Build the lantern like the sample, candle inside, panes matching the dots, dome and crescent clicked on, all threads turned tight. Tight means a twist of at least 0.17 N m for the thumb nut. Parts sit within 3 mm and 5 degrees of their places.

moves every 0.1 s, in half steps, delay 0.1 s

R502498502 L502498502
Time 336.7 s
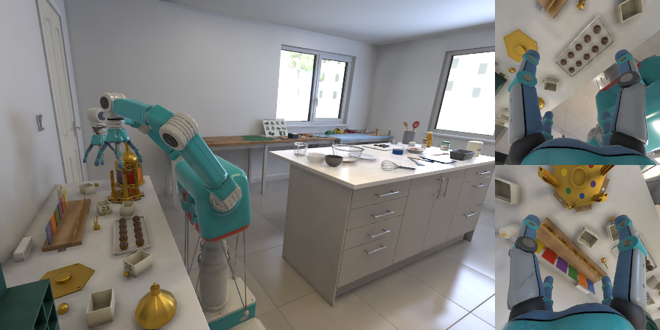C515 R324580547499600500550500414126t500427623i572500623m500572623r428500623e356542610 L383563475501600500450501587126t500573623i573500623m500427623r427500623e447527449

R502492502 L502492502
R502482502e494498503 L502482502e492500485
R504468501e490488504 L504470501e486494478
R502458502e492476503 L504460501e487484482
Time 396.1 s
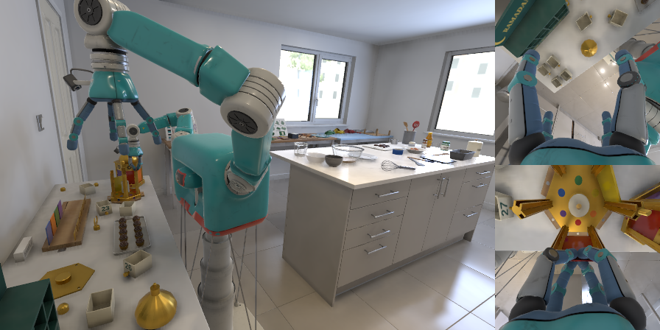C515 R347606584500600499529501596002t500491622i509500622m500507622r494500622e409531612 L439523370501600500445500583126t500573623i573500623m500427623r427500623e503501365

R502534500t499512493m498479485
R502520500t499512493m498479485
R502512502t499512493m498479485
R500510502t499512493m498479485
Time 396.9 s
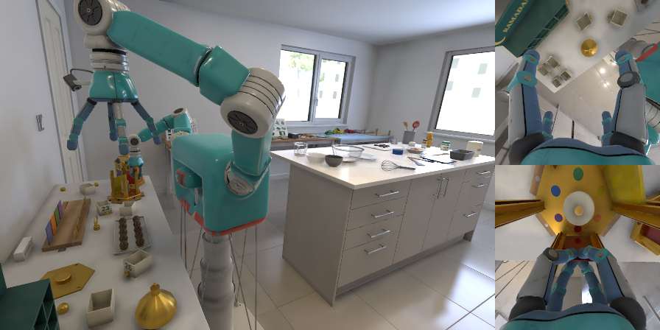C515 R346617584500600499529501596002t500491622i509500622m500507622r494500622e406531611 L439523370501600500445500583126t500573623i573500623m500427623r427500623e503501365

Rt499512493m497479485
Rt499512493m497479485
Rt499512493m497479485
Rt499508495i487500492m498485490r516500490
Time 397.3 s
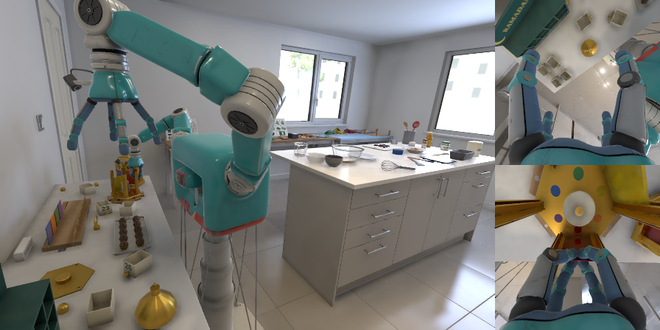C515 R347617584500600499529501596002t500491622i509500622m500507622r494500622e406531611 L439523370501600500445500583126t500573623i573500623m500427623r427500623e503501365

R502498502t500502499i496500498m499495498r505500498
Rt500499500i501500500m500501500r499500500
Rt500498500i502500500m500502500r498500500
R500494502t500497500i503500500m500503500r497500500
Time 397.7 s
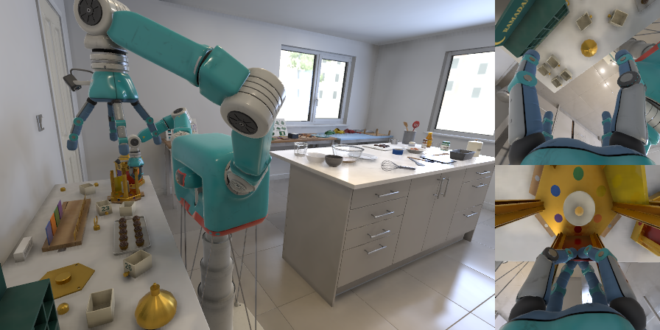C515 R347617584500600499529501596005t500490622i510500622m500508623r492500623e406531611 L439523370501600500445500583126t500573623i573500623m500427623r427500623e503501365

R500482502t500496500i504500500m500505500r495500500
R502466500t500486500i514500500m500516500r483500499
R502442498t500486500r485500500
R500422498t500492500i509500500m500511500r489500500e523502505
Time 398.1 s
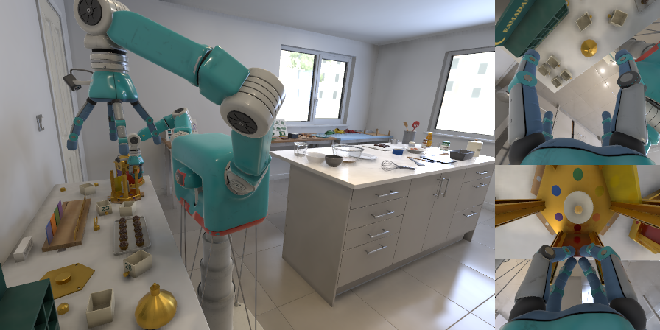C515 R347612584500600499529501596023t500480622i518500622m500517623r483500623e409530612 L439523370501600500445500583126t500573623i573500623m500427623r427500623e503501365

R495406493t500498501i504500501e519504505
R485404480e496504501
R466428451
R450462425
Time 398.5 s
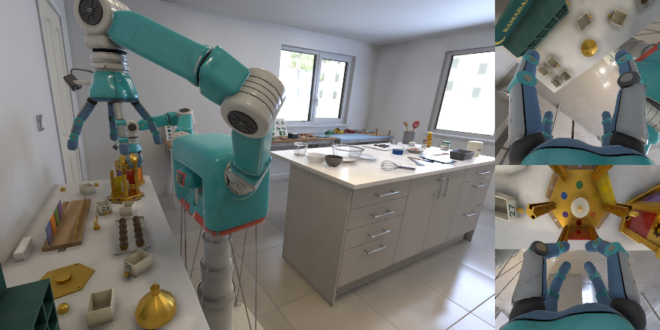C515 R344592581500600499529501596036t500475623i525500623m500524623r476500623e408531612 L439523370501600500445500583126t500573623i573500623m500427623r427500623e503501365

R442494414
R442512412
R441520410
R441522410
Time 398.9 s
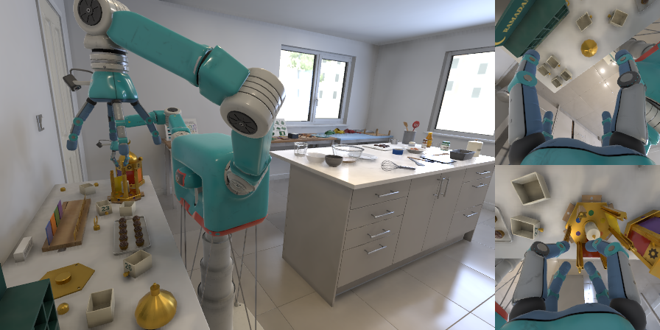C515 R332592562501600499529501596036t500475623i525500623m500525623r476500623e387531604 L439523370501600500445500583126t500573623i573500623m500427623r427500623e503501365

R442522412
R442524412
R442526412
R442528412502500502500e425516423
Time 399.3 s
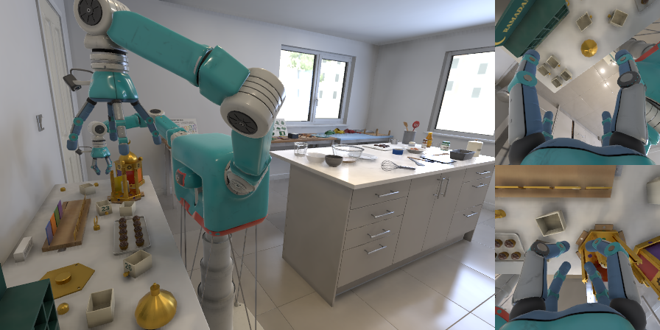C515 R319597542501600499529501596036t500475623i525500623m500525623r476500623e369535590 L439523370501600500445500583126t500573623i573500623m500427623r427500623e503501365

R442528412e432516417
R444526412e438522413
R444528414e445526409
R445530418
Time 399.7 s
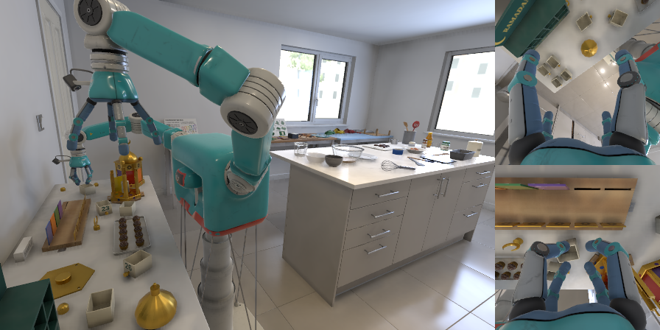C515 R306604522501600501529499596036t500475623i525500623m500525623r476500623e355539570 L439523370501600500445500583126t500573623i573500623m500427623r427500623e503501365

R452528426
R462526439
R476520461
R487516480
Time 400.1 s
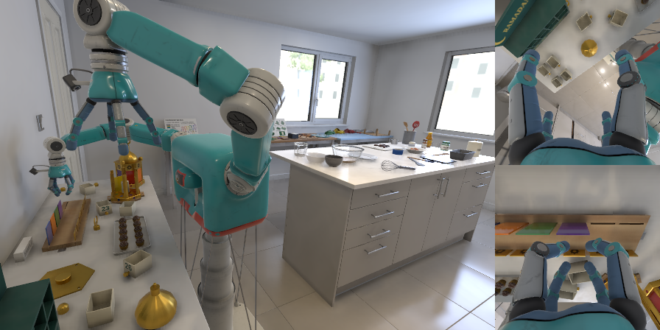C515 R296610507500600500529499596036t500475623i525500623m500525623r476500623e349545554 L439523370501600500445500583126t500573623i573500623m500427623r427500623e503501365

R495508493
R500502498
hold
hold
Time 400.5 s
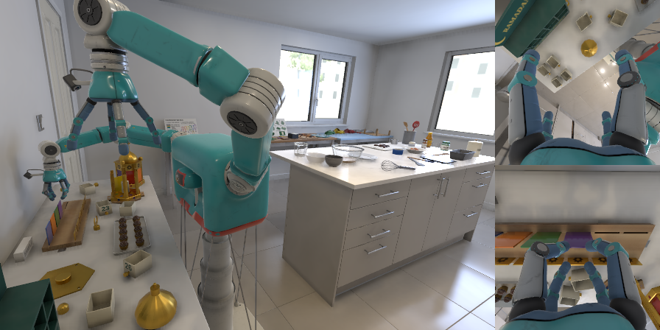C515 R294613505500600500529500596036t500475623i525500623m500525623r476500623e348546552 L439523370501600500445500583126t500573623i573500623m500427623r427500623e503501365

hold
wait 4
R500504502500502500500t500505500i494500500m500496501r504500501
R500514502
R500524502t500506500i494500500m500496500r505500500
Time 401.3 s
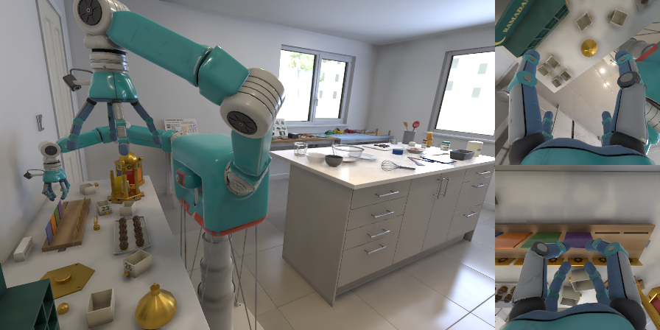C515 R294614505500600500530500595032t500478623i523500624m500523623r477500623e348547552 L439523370501600500445500583126t500573623i573500623m500427623r427500623e503501365

R498530502t500506500i494500500m500494500r506500500
R500528502t500505500i494500500m500494500r506500500
R500518502t500505500i494500500m500495500r506500500
Rt500505500i494500500m500494500r506500500
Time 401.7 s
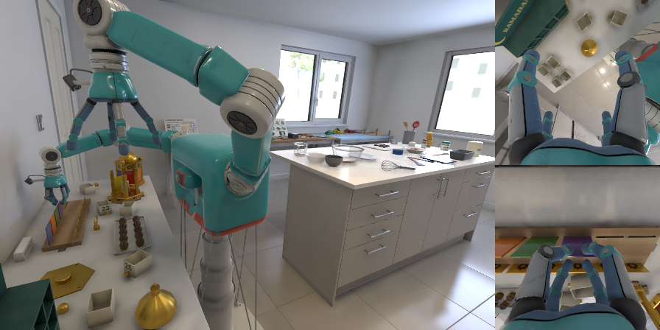C515 R294620505500600500530500595019t500485623i516500624m500517624r483500624e348550551 L439523370501600500445500583126t500573623i573500623m500427623r427500623e503501365

R502500500t500505500i494500500m500494500r506500500
Rt500506500i494500500m500494500r506500500
Rt500506499i493500499m500494499r507500499
Rt500506499i493500499m500493499r507500499
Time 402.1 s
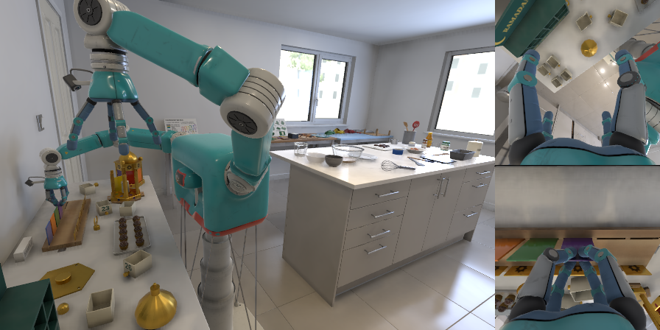C515 R294621505500600500530500595008t500491624i510500624m500512624r489500624e348551551 L439523370501600500445500583126t500573623i573500623m500427623r427500623e503501365

Rt500503498i494500497m500494497r506500497
Rt500509494i486500491m500486492r515500491
Rt500515490i478500484m500479485r522500484
Rt500516489i477500483m500478484r523500483
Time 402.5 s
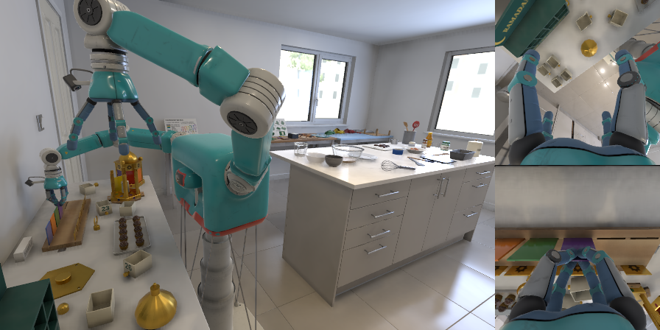C515 R294621505500600500530500595003t500492623i508500624m500509623r491500624e348551551 L439523370501600500445500583126t500573623i573500623m500427623r427500623e503501365

R502494502t500515490i478500484m500479485r522500484
R502484502498502498500t500514491m500480487r521500486
R503472504
R507452509500506500500
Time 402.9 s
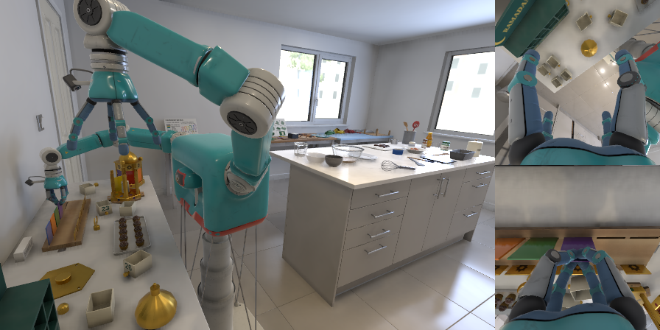C515 R294619505501600499531500595002t500493622i507500623m500508622r492500623e348549552 L439523370501600500445500583126t500573623i573500623m500427623r427500623e503501365

R513434516500512500500
R525424532498520500500
R538424549498526498500
R548430561498530498500
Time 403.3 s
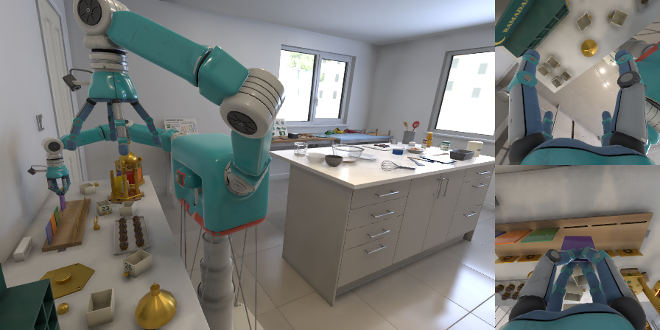C515 R298605510501600499542501591002t500493622i507500623m500508623r492500623e351541563 L439523369501600500445500583126t500573623i573500623m500427623r427500623e503501365

R555440568498534498500
R557446570496534499500
R557446570496534501500
R558446572498534500500
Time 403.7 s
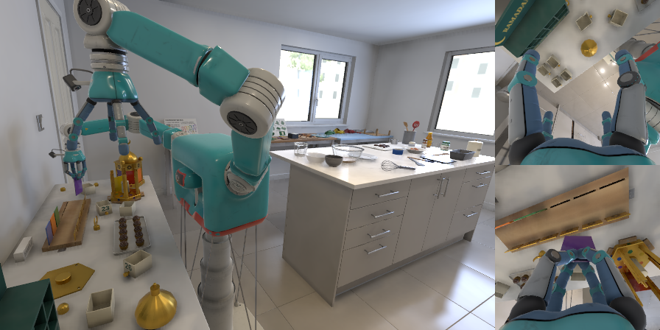C515 R310593525500600496563503578002t500493622i507500623m500508623r492500623e362534581 L439523370501600500445500583126t500573623i573500623m500427623r427500623e503501365

R558446572498534498500
R558448572498534498500
R558454572498534500500
R560462576496534501500
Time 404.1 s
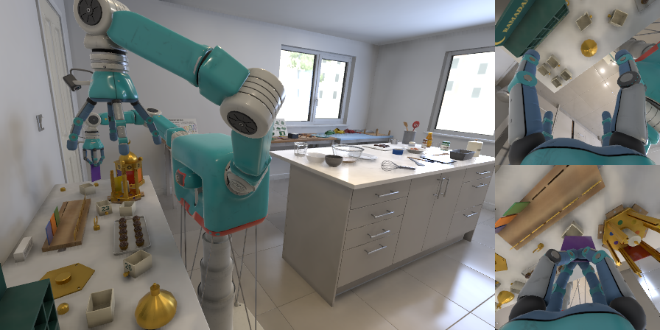C515 R322582541499600494581505558002t500493622i507500623m500508623r492500623e377531597 L439523370501600500445500583126t500573623i573500623m500427623r427500623e503501365

R565472577496534501500
R565484579498532500500e587508553
R563492579498532500500
R555500570498528500500
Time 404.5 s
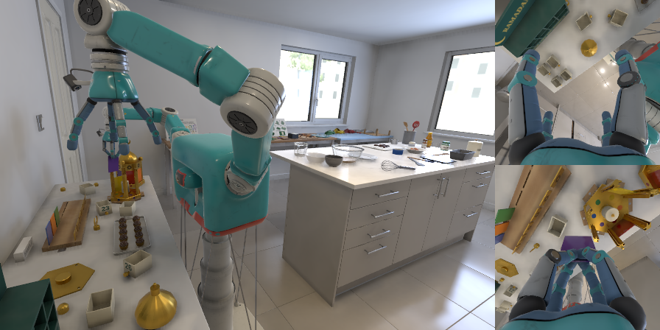C515 R336577558496600492593507536002t500493622i507500623m500508623r492500623e397532609 L439523370501600500445500583126t500573623i573500623m500427623r427500623e503501365

R547502557498522500500
R532502539500514500500
R520502523500506498500i478499484r521499485
R510502511500502498500i478499484r521499485
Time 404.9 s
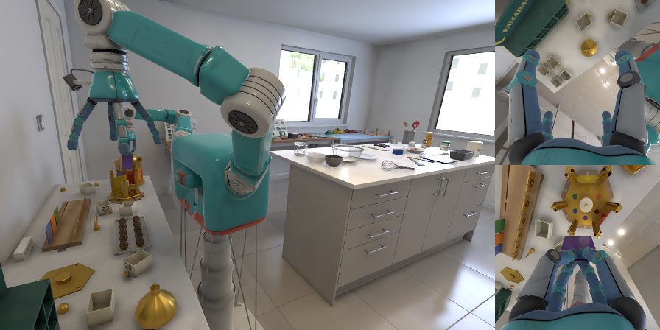C515 R345578569494599491597507521002t500493622i507500623m500508623r492500623e409533613 L439523370501600500445500583126t500573623i573500623m500427623r427500623e503501365

R505500505i478499484r521499485
Ri478499484r521499485
R500498502i478499484r521499485
Ri478499484r521499485
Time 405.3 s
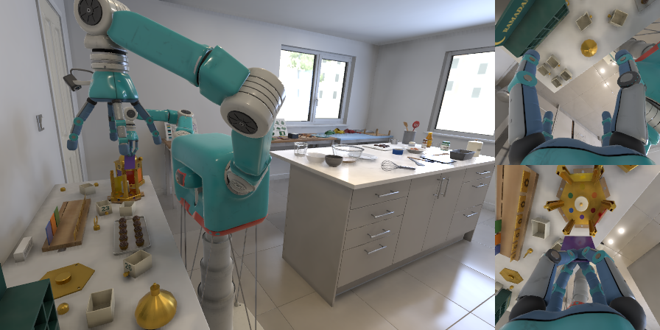C515 R346578570495599491598507521002t500493622i507500623m500508623r492500623e410533613 L439523370501600500445500583126t500573623i573500623m500427623r427500623e503501365

Ri478499485r521499486
Ri478499485r521499486
Ri478499485r521498486
Ri478498484r521498485
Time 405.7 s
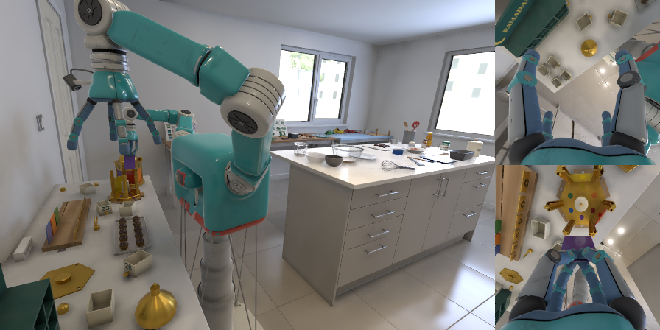C515 R346578571495599491598507521002t500493622i507500623m500508623r492500623e410533613 L439523370501600500445500583126t500573623i573500623m500427623r427500623e503501365

Ri478498484r521498485
Ri478498485r521498486
Ri478498485r521498486
Ri478498485r521498486
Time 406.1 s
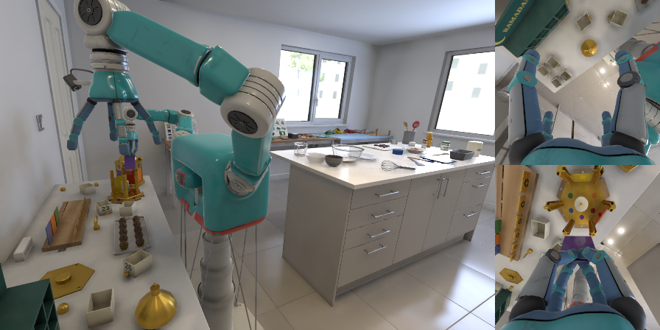C515 R346578571495599491598507521002t500493622i507500623m500508623r492500623e410533613 L439523370501600500445500583126t500573623i573500623m500427623r427500623e503501365

R502502500i478498484r521498485
R500506500498498500500i478498484r521498485
R500510502i478498484r521498485
R500510502i478498485r521498486
